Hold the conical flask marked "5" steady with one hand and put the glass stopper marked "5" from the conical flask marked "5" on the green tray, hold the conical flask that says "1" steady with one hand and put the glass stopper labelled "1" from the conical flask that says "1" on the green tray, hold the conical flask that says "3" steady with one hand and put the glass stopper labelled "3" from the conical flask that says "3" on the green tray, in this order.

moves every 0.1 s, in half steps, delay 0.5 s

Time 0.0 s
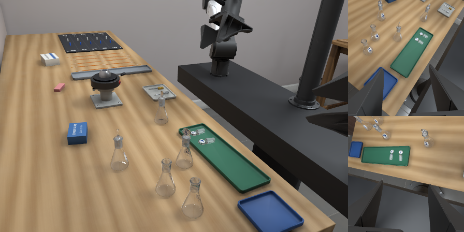C528 R529551457481577439450546573075 L559551359438563547542476587075

hold
R504492489500500498500 L493500497492504501500
R510482470497498492500 L481500495480510501500
R511476454498500488500 L473502494470520502500
R509474438500504484500 L467504495460530506500
R504474429501510480500 L466504491454536507500
R497480428501514478500 L468508489453540509500
R492488432502516473500 L470512490453542507500
R489492439502518473500 L472514490451544509500
R488492443502518471500 L474514490451546511500
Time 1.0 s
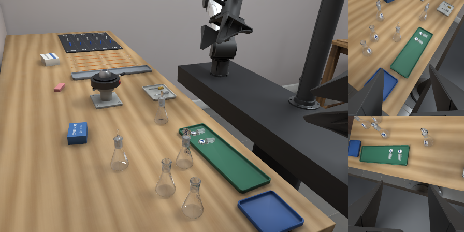C528 R529551455482579441450545575075 L558551361441564549548479585075

R488496443502518473500 L476514487449546513500
R488498445502518473500 L476514487451548513500
R486498447502518473500 L476514489452548515500
R485500450502516473500 L476512491452550515500
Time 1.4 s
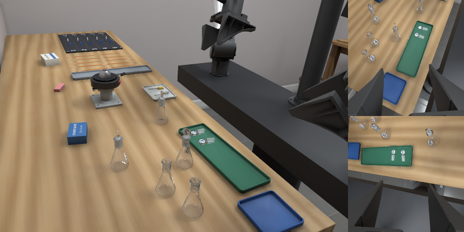C528 R528551447484583446457544579075 L554552361446569548561493579075

R483500450502516471500 L476512489452550517500
R485502454502516471500 L478512489452550517500
R488506459506516471496 L476512487452550519494
R489510463508516471500 L476512489452550519500
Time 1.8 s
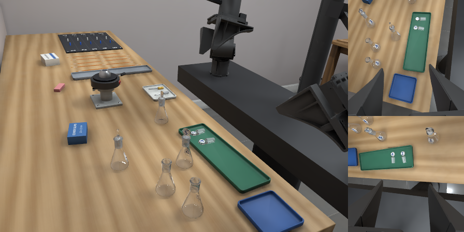C528 R525552441488587452469543585075 L551553362452575545575509565075

R489512469508516471497 L474512490452550519494
R488514471510518470500 L474512490453550521500
R488514471510518468497 L472512490453550521494
R489512469510516468500 L472512490453550523500
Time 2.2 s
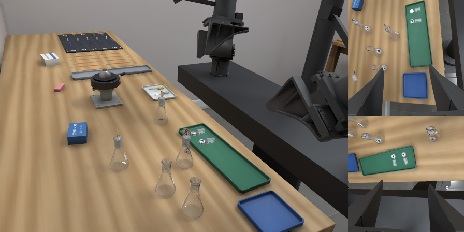C528 R521554435494590457482541589075 L548555363457580542587525542075

R487510466508516469496 L470510490453548523494
R489510465508516469500 L468508489455548523500
R489510465508516469497 L466508489455548525494
R489512465507516467500 L466508489455548525500
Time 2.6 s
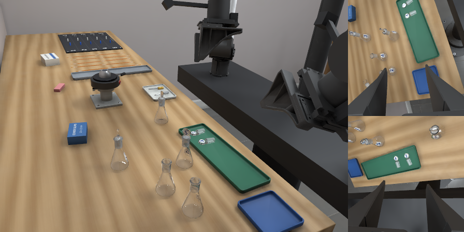C528 R518556431500592460492540591068 L546556363459583538591536520063

R489512465507516467496 L466510491455550527494
R489514465507516467500 L471512492455550527500
R491514465507516467497 L475514496458550528494
R491514465507516467500 L475514498458548528500
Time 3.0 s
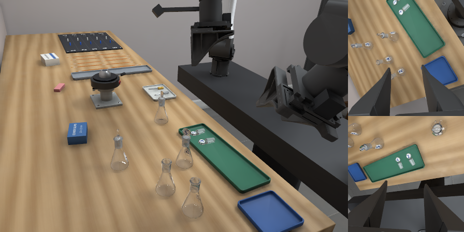C528 R515558425509593464504536593058 L544558365459586532589545491045

R489514465507516467497 L476514500458548530494
R489516465507518467500 L476512501460548530500
R489518465507518467500 L476512501460550530497
R491518465507518467500 L474510502460550532500
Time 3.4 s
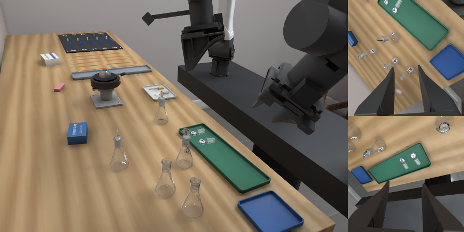C528 R512560420518592465514532594051 L541559366457586527579550465033

R491520465507518467500 L472512502463550534500
R491520465507518467500 L472514504463550534500
R489520467505518467497 L473514506463548534500
R489520467505518465500 L469514507463550534500
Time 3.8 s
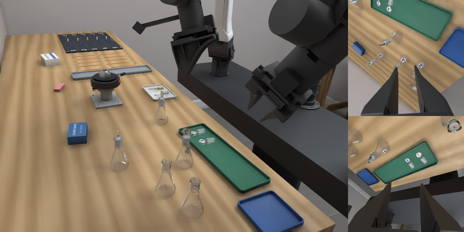C528 R509562415526590466523528593048 L539561367453585524566552445027

R489520467505520465500 L469512509463550534500
R489522467505520465500 L469514509463550534500
R491522467505520465500 L469516509463550534500
R491524469505520465500 L469520509464548532500
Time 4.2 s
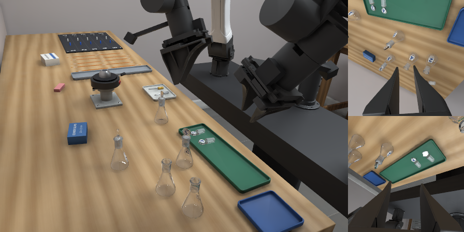C528 R506565409535587466533522592048 L535563368448582523543549424024

R491522469503520465500 L469524511464550532500
R489522469503520467500 L468524513466550531500
R489522469501520467500 L468526519468552533500
R487520466499520468500 L469526523470554533500
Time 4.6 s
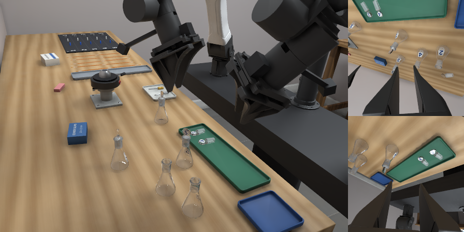C528 R503567404542583464543517589045 L532565371443578525519542411024

R484520462495520468500 L468526527471554535500
R483520464496520470500 L468526529473554534500
R483520468494520471500 L468528531475554534500
R486524476496520470500 L470530531476552532500
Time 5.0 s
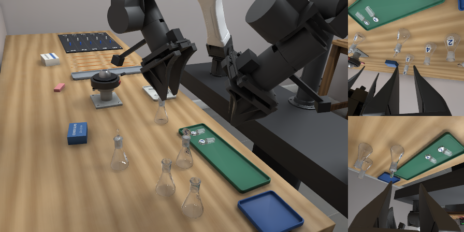C528 R501570401548579461550512586045 L530567373440575527498533405024

R491528483498520472500 L472530528480548529500
R496526488498518474500 L475530524485540524500
R499522492499514478500 L478528517490532518500
L484522513494524513500
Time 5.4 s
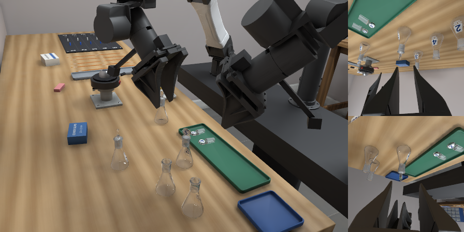C528 R498573396553573457557507582045 L527570376437571531474518405024

R504520499 L487516510
hold
hold
R506518501501502492500 L497510508
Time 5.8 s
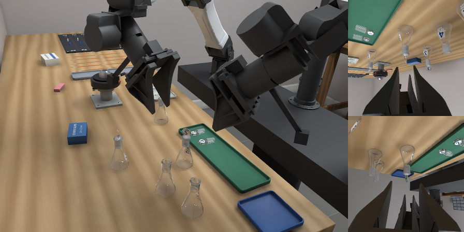C528 R496575395556567452564502577045 L524574379435567537455506411024

R519504495493492497500 L488502516507506509500
R533496489484480502500 L477494522515506518500
R541512478480472501500 L469480523520504529500
R541538466477468497500 L469472521524504539500
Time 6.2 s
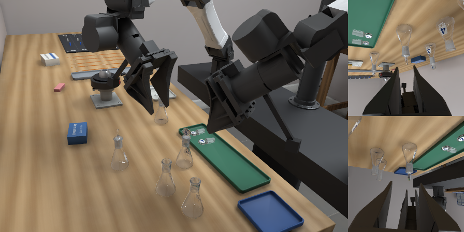C528 R496575394557564449566500575045 L521576379435565540448501414024

R550568456478470489500 L474480516524502537500
R558598453483476480500 L475492512521498535500
R562606453491484477500 L461502512514494528500
R564588454495492477500 L444512516507494521500
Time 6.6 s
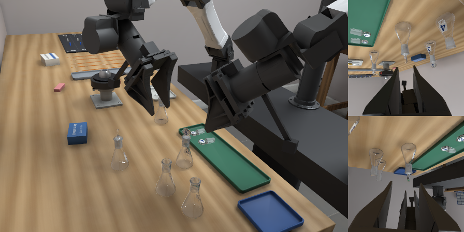C528 R497576394558564450565500576045 L520575380434563541447500415024

R565564462497496478500 L438524521
R560546467497498480500 L447530524
R547538477498498484500 L459522522501498506500
R532536487498498488500 L464508515
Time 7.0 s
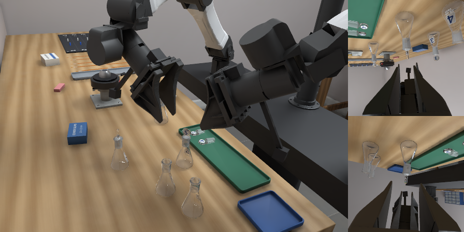C528 R503583390566559453555505583045 L518576382426549546447500415024

R522534497501498490500 L469496509
hold
hold
hold
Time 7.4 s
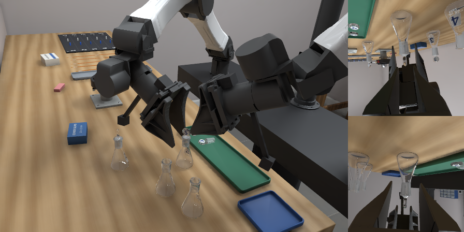C528 R510590385571554454552503585045 L513581384425546547448501415024

R520528501503500492495 L479488509503500508500
R526534500504500489500 L478490513507504509495
R530536500506500489495 L478494515
R530534500 L478496515
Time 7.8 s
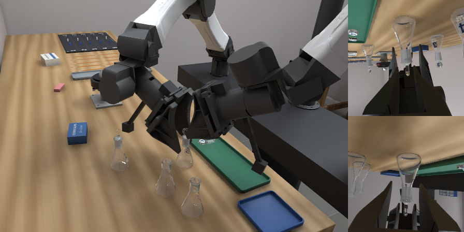C528 R512592383572552454552504586045 L511583386424546547448501415024

R526528498504500489497
hold
hold
R515524504505500491495 L488488512505504505495
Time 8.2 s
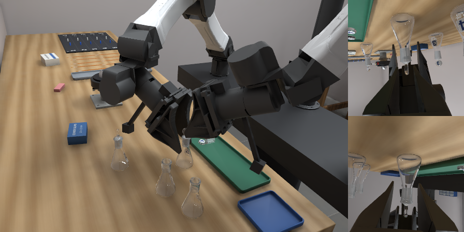C528 R513593383572552454552504585035 L510583386424544547448500415019

hold
R515524506505500491495 L490490512505504505495
hold
R515524506505500491495 L490492512505504503497
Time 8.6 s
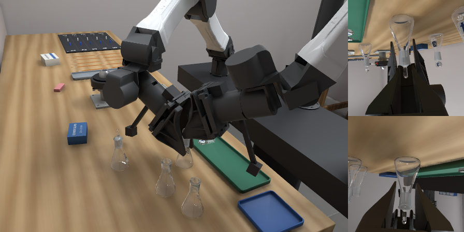C528 R514594383572552454552503586032 L509584386423543547448501415019

hold
R515528508507500493495 L491492509503506504500
R514544516511500494504 L491486509501512506500
R512562525518500495500 L491478507499520508497
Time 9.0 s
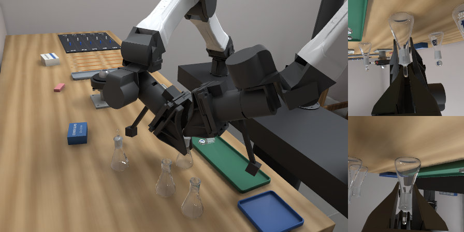C528 R514594382572551454552503585022 L509583387423542548448500415009

R511576531522502497500 L485462508499526510500
R509586537526502498500 L479444509500530514500
R508590539 L479424509501526518504
R506592540 L479408509
R507582535 L483406507501516520500
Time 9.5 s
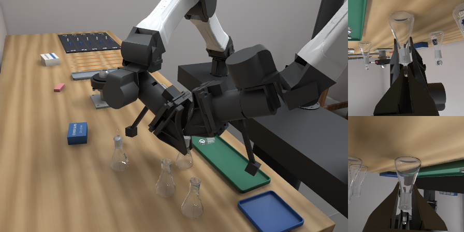C528 R514594382573551454552503585021 L509583387423542548448500415005

R509574531522500501500 L487410506500510516500
R508572529 L489426506
L490448503
hold
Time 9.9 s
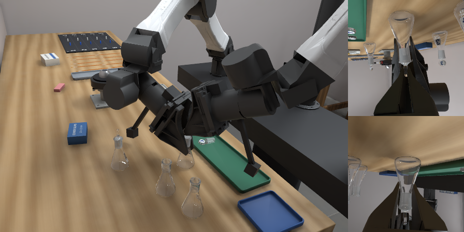C528 R515594382573550454552503585021 L509582386427543553441501419005

hold
R509552519514500500500 L539516490490502489500
R512534510508500497500 L574538479481500481500
R511530508 L601544473470500474500
